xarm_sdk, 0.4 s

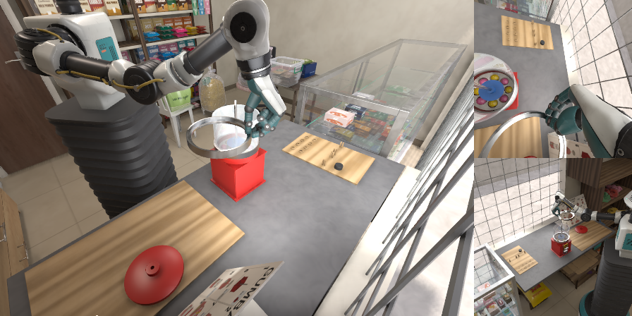R 617 -290 321, -40 -10 -91, 89 22 -41, 0, tips 15 38 124, 23 52 125, 7 52 125, -10 43 56, -22 42 51. Base. Camera 664 -738 584, -15 78 -61, 99 17 -3
arm.set_servo_cartesian([617.4, -289.6, 321.0, -155.9, -0.2, 104.0])
arm.set_gripper_position(0)
arm.move_thumb(15.5, 38.1, 124.0)
arm.move_index(23.2, 51.8, 124.9)
arm.move_middle(6.7, 52.4, 124.8)
arm.move_ring(-10.0, 43.2, 55.6)
arm.move_little(-21.9, 42.0, 50.7)
base.move(0.0, 0.0, 0.0)

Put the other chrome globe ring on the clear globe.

arm.set_servo_cartesian([630.9, -198.0, 371.4, -155.4, -0.8, 102.0])
arm.move_thumb(17.1, 54.1, 118.2)
arm.move_index(22.1, 47.0, 122.9)
arm.move_middle(5.7, 44.4, 120.9)
arm.move_ring(-10.2, 43.5, 55.5)
arm.move_little(-21.5, 42.0, 50.6)
base.move(0.1, 0.0, 0.0)
